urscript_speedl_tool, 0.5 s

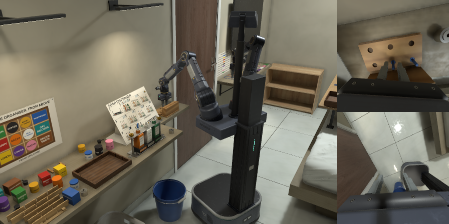R 579 786 2450, 0 100 0, 59 0 -80, 55. L -49 937 2176, 1 100 -1, 77 0 64, 25. Base. Camera 982, -1 41 91, 100 2 0

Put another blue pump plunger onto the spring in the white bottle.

speedl(in_tool([0.000, 0.000, 0.000, 0.00, 0.00, 0.00]), a=5) # right
rq_move(127) # right
speedl(in_tool([0.001, 0.001, -0.013, 0.00, 0.00, 0.00]), a=5) # left
rq_move(254) # left
set_base([0.000, 0.000, 0.000])
